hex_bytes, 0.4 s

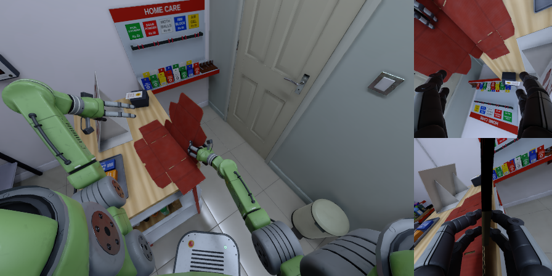R -83 644 459, -68 23 69, 72 40 57, 0, tips 19 -6 145, 18 7 146, -18 6 146, -18 -7 146. L -375 410 454, 24 76 61, -97 23 10, 126, tips 18 74 147, 18 -74 147, -18 -74 147, -18 74 147. Base. Head 5 52. Camera 1578, 0 79 62, 100 0 0

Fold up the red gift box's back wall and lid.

A4671076A8227F4889FFF800800800800800800800800800800800800800800800800800800000800800800800800800800800800800800800800800800800800
